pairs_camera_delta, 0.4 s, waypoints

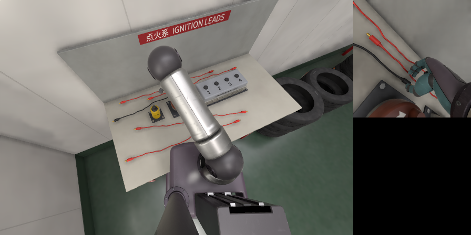R -35 -184 971, 13 45 88, -48 -75 45, 28, tips 15 25 124, 23 68 125, 6 68 125, -10 40 66, -22 39 59. Base. Camera 836, 0 -43 -90

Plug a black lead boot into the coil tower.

position x=-1 y=+12 z=+19 rotation rx=+4.4 ry=-2.2 rz=+1.1 grip=+1 thumb thumb_x=+0 thumb_y=+0 thumb_z=+0 index index_x=+0 index_y=+0 index_z=+0 middle middle_x=+0 middle_y=+0 middle_z=+0 ring ring_x=+0 ring_y=+0 ring_z=+0 little little_x=+0 little_y=+0 little_z=+0
